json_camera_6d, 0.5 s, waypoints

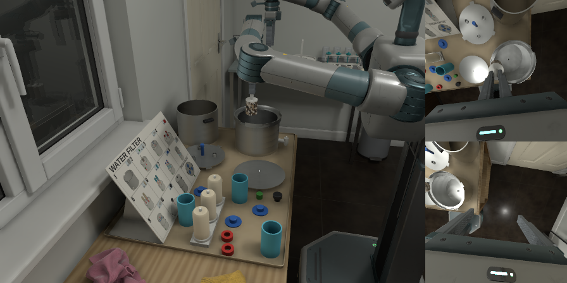R 279 -467 1637, 3 88 48, 25 -47 84, 128. L 163 -211 1380, 3 88 47, 25 -47 85, 13. Base. Camera 790, -3 -88 -48
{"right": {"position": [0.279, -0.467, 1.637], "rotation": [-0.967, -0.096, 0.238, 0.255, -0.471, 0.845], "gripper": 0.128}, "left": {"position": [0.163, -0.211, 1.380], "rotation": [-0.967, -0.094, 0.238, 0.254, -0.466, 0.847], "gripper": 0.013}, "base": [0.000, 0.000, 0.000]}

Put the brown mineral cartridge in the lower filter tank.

{"right": {"position": [0.279, -0.466, 1.637], "rotation": [-0.967, -0.096, 0.238, 0.255, -0.471, 0.845], "gripper": 0.128}, "left": {"position": [0.202, -0.191, 1.469], "rotation": [-0.967, -0.097, 0.236, 0.253, -0.475, 0.843], "gripper": 0.000}, "base": [0.000, 0.000, 0.000]}
